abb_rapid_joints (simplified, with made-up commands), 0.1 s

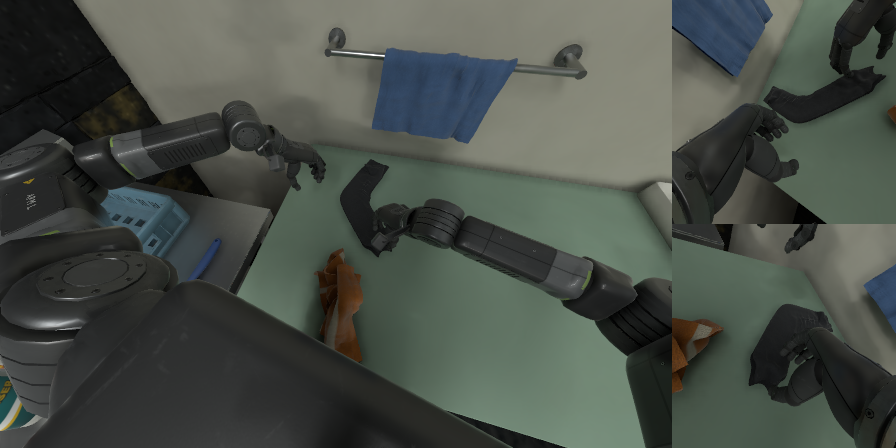R joints 68 22 -88 108 42 -62 44, 407 60 53, 0 0 -100, 67 74 0, 51, tips 15 14 125, 21 80 125, 4 80 125, -13 80 122, -28 83 109. L joints 55 77 -58 117 77 -53 7, 431 298 132, 0 0 -100, -84 54 0, 46, tips 15 -16 124, 21 -77 125, 4 -77 125, -13 -78 121, -28 -80 109. Torso joints 300. Base. Head 26 54. Camera 74 34 578, 49 25 -83, 43 -90 -1
T_ROB_R: MoveAbsJ [68.2,22.4,-87.9,108.4,41.9,-61.7,44.3], v10, fine, tool0;
T_ROB_R: g_MoveTo 51.3;
T_ROB_R: Set_thumb [15.0,13.7,124.5];
T_ROB_R: Set_index [21.3,79.9,125.3];
T_ROB_R: Set_middle [3.8,80.0,125.5];
T_ROB_R: Set_ring [-12.6,80.3,121.8];
T_ROB_R: Set_little [-27.8,83.0,109.4];
T_ROB_L: MoveAbsJ [55.4,76.5,-58.5,117.1,76.8,-52.9,6.6], v10, fine, tool0;
T_ROB_L: g_MoveTo 45.7;
T_ROB_L: Set_thumb [15.0,-16.4,124.1];
T_ROB_L: Set_index [21.2,-77.2,125.2];
T_ROB_L: Set_middle [3.6,-77.0,125.3];
T_ROB_L: Set_ring [-12.7,-77.6,121.5];
T_ROB_L: Set_little [-28.0,-79.5,109.1];
Set_torso [299.7];
Set_base [0.0,0.0,0.0];
Set_head [25.7,54.4];

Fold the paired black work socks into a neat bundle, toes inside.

T_ROB_R: MoveAbsJ [68.1,22.4,-87.9,108.3,41.8,-61.6,44.2], v10, fine, tool0;
T_ROB_R: g_MoveTo 51.2;
T_ROB_R: Set_thumb [15.0,13.6,124.5];
T_ROB_R: Set_index [21.2,79.3,125.4];
T_ROB_R: Set_middle [3.8,79.9,125.5];
T_ROB_R: Set_little [-27.7,82.9,108.7];
T_ROB_L: MoveAbsJ [55.5,76.4,-58.5,117.0,76.6,-53.1,6.7], v10, fine, tool0;
T_ROB_L: g_MoveTo 46.0;
T_ROB_L: Set_thumb [15.1,-16.1,124.1];
T_ROB_L: Set_index [21.1,-76.5,125.2];
T_ROB_L: Set_middle [3.6,-76.6,125.3];
T_ROB_L: Set_ring [-12.6,-76.9,121.5];
T_ROB_L: Set_little [-27.9,-79.7,109.1];
Set_base [-0.1,0.2,0.0];
